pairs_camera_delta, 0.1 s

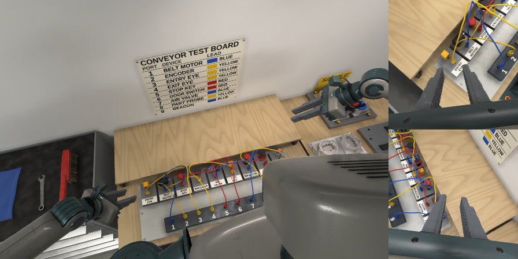R 397 -56 811, -49 29 82, 33 -81 49, 30. L -255 256 799, 31 11 94, 86 39 -33, 40. Base. Camera 1861, -6 -54 -84

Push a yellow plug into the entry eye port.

R: position x=+0 y=+0 z=+0 rotation rx=-0.1 ry=+0.0 rz=+0.0 | L: position x=-21 y=-3 z=-19 rotation rx=+1.0 ry=+2.5 rz=+4.0 | base forward=+0 left=+0 turn_left=+0.0
